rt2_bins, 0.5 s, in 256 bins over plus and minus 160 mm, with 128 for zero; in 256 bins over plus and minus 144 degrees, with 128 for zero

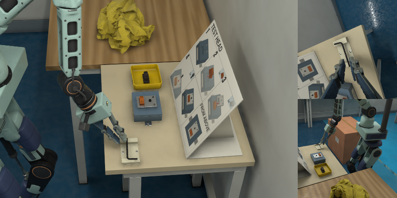R 454 -33 861, 49 9 -87, -86 -12 -49, 16. Base. Camera 663 -1117 2082, -8 72 -69, 99 13 3

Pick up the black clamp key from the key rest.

0 131 129 122 128 128 129 225 128 128 128
